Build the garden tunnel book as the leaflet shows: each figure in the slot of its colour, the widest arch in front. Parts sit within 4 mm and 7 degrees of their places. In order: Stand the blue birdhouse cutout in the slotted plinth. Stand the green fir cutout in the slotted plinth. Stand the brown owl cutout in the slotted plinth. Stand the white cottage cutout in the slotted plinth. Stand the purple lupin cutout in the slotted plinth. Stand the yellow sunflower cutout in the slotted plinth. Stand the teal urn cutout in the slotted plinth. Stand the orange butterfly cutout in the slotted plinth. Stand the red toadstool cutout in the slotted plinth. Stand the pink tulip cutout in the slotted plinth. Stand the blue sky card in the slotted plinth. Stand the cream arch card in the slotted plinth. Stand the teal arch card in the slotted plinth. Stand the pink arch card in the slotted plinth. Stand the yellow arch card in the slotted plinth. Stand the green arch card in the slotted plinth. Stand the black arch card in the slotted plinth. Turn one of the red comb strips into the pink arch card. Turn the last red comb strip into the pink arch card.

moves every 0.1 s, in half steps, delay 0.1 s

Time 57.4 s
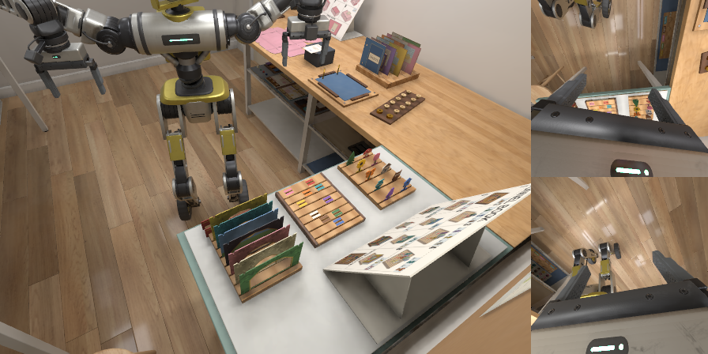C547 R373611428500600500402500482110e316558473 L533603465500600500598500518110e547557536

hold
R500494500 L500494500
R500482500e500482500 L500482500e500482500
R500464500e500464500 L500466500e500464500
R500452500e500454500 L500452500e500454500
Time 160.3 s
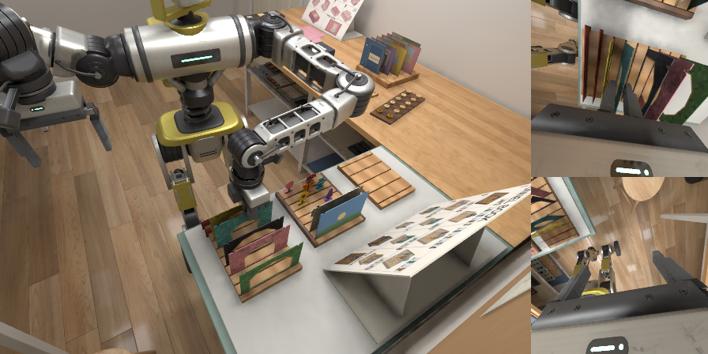C547 R413594347500600500407500462110e348541379 L494648352500600500549500413014e552588394

hold
L500500500500500500486
hold
hold
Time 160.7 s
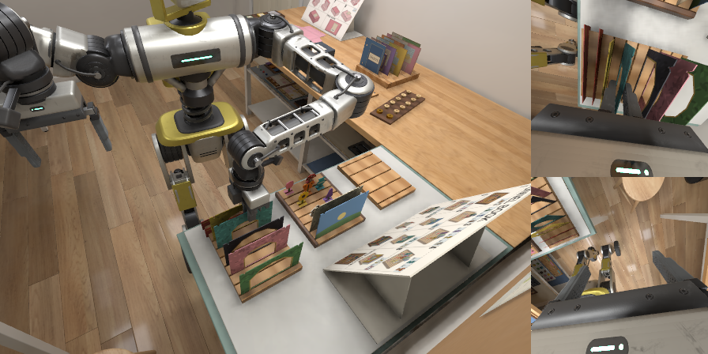C547 R413594347500600500407500462110e348541379 L494648352500600500549500413001e552588394

hold
L500498500
L500484500
L500464500
L502438502
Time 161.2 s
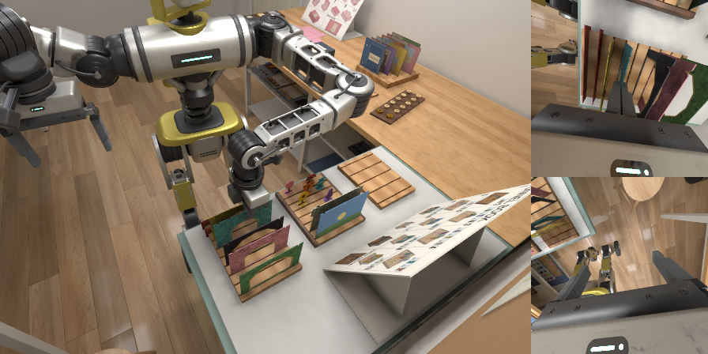C547 R413594347500600500407500462110e348541379 L494646352500600500549500413001e552586394

L510420503
L536422512
L563438521e547466539
L584460529e559478558
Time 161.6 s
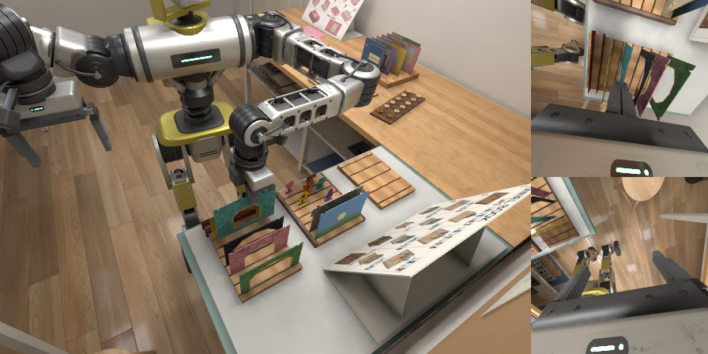C547 R413594347500600500407500462110e348541379 L497632353500600500549500413001e555580396

L594478532e562488569
L600486533e561494578
L600486533e553492579
L600484533
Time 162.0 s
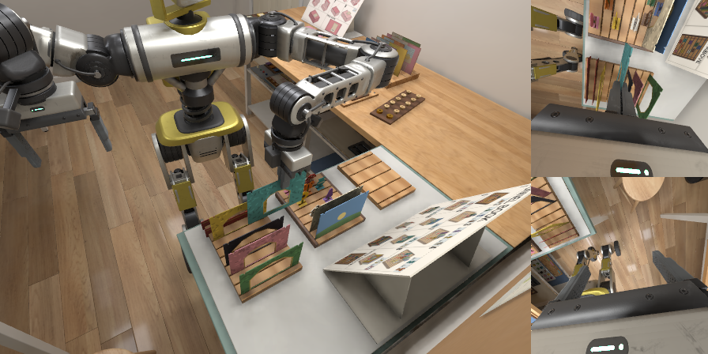C547 R413594347500600500407500462110e348541379 L520625360500600500549500413001e571576414

L600486533
L600488533
L596496533
L582520527
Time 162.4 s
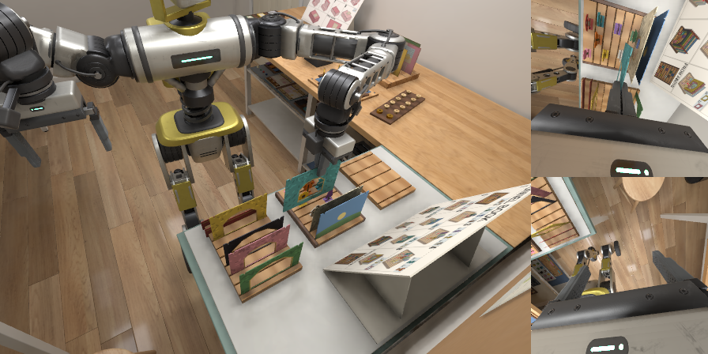C547 R413594347500600500407500462110e348541379 L538623366500600500549500413001e577576427

L561550519
L535574510
L513584505
L502568502e500514504
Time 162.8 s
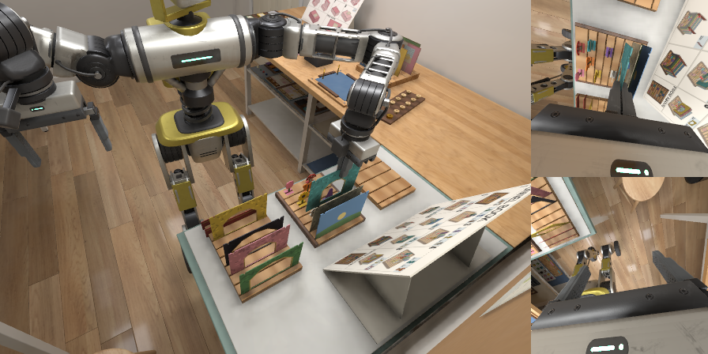C547 R413594347500600500407500462110e348541379 L552634371500600500549500413001e580582438

L500544500e500506502
L500520498
L498510500
hold
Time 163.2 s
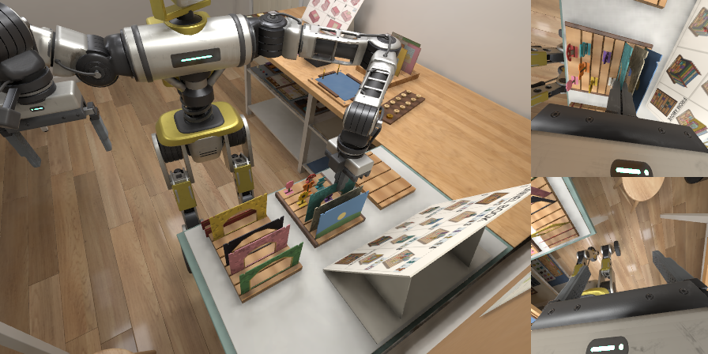C547 R413594347500600500407500462110e348541379 L552642371500600500549500413001e580583438

hold
hold
L500502500
L500504500
L500508500
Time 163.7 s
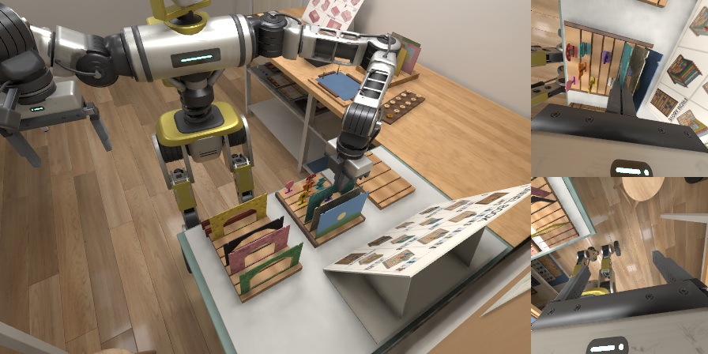C547 R413594347500600500407500462110e348541379 L552643371500600500549500413001e580583438

L500510500
L500510500
L500510500
L500510500
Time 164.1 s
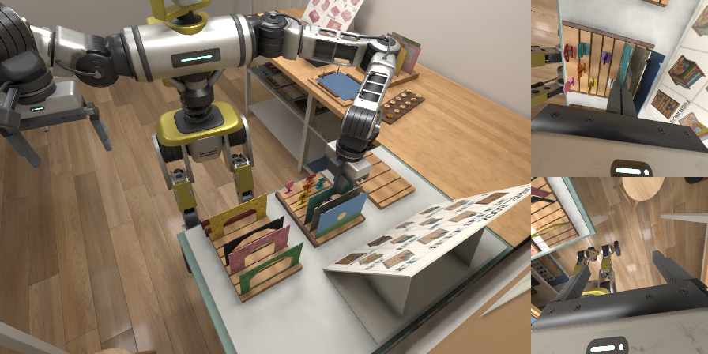C547 R413594347500600500407500462110e348541379 L552645371500600500549500413001e580584437

L500512500
L500512500
L500512500
L500508500
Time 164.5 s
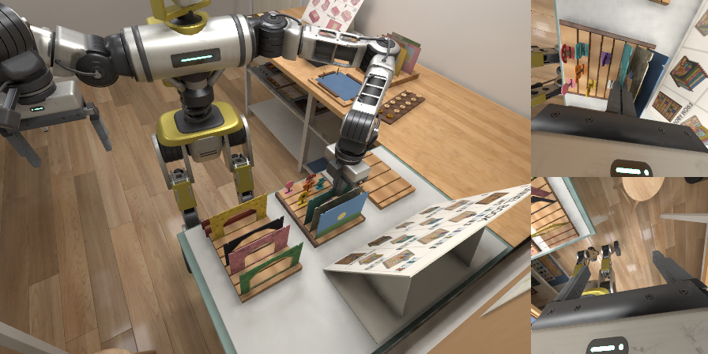C547 R413594347500600500407500462110e348541379 L552648371500600500549500413001e580585437

hold
hold
L500502500500500500513
hold
hold
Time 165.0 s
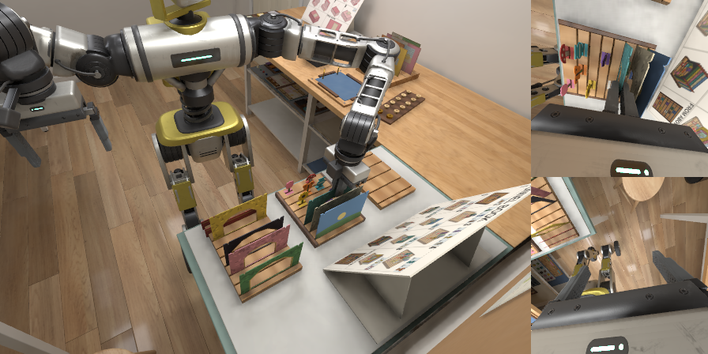C547 R413594347500600500407500462110e348541379 L552648371500600500549500413014e580585437

hold
L500492500
L500476500
L500460500
L500450500
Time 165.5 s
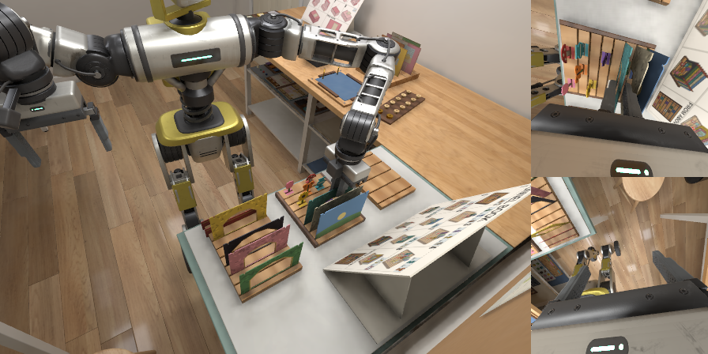C547 R413594347500600500407500462110e348541379 L552645371500600500549500413013e580584438

L489452491
L471464477
L451476461
L432484447
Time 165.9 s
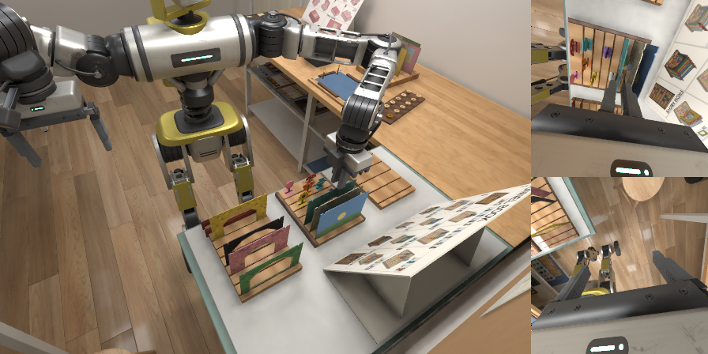C547 R413594347500600500407500462110e348541379 L548636368500600500549500413013e578582431

L423490440e468492415
L418492437
L418494437
L418496437
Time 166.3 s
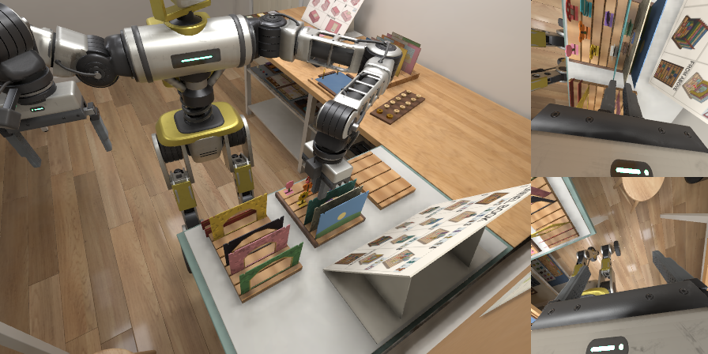C547 R413594347500600500407500462110e348541379 L534634357500600500549500413013e573581418

L420500437
L419502439
L423506440
L429510444e435500443
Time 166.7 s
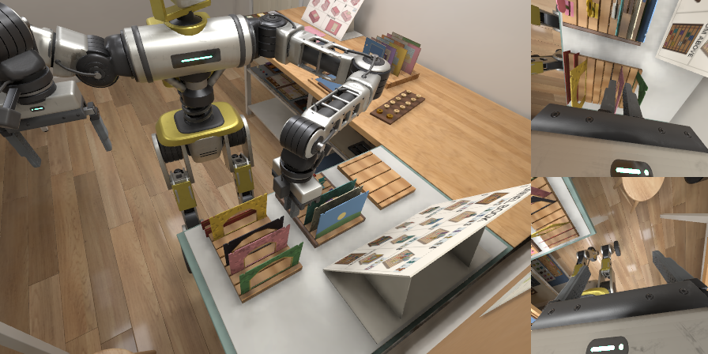C547 R413594347500600500407500462110e348541379 L514634342500600500549500413013e556582397

L445516458e447502458
L469520475e469504477
L489520491e489508493
L498512498
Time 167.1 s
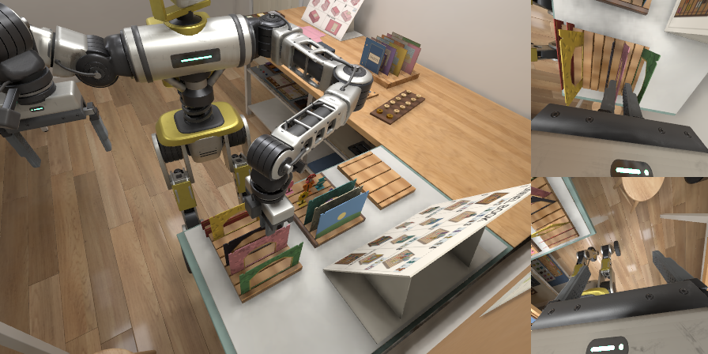C547 R413594347500600500407500462110e348541379 L504637335500600500549500413013e549582391

hold
hold
hold
L502508500
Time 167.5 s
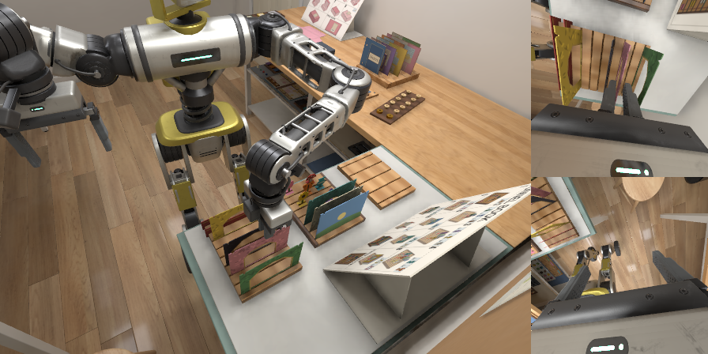C547 R413594347500600500407500462110e348540379 L504639334500600500549500413013e549583391

L502520500
L500534500
L500540500
L498534500
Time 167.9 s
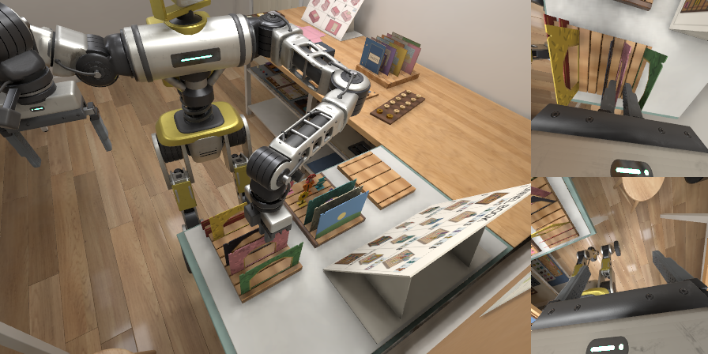C547 R413594347500600500407500462110e348540379 L504644334500600500549500413013e548585391

L500522500
L500512500
hold
hold
